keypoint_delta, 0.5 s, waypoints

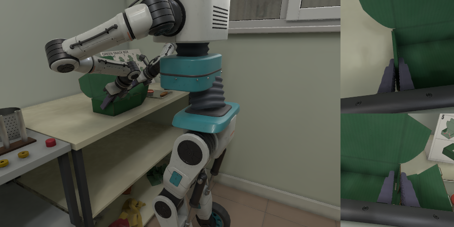R -241 275 1216, -73 54 42, 50 0 87, 16. L -322 318 1029, -61 71 35, 50 0 87, 9. Base. Camera 1143, 0 33 94, 100 1 0

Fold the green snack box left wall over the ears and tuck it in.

R468448490552565471552565471 L500501500498499496502499504 B500500500
